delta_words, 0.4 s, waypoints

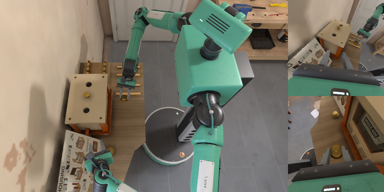R -75 1113 543, -16 78 -61, -98 -7 16, 36. L -181 916 195, -29 53 79, 94 0 35, 40. Base. Camera 1283, 4 90 44, 100 -5 0

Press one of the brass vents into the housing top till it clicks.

R left 62 up 126 away 11 tipaway 1 ccw 4 tipleft 4 close 36 L right 0 B500500500
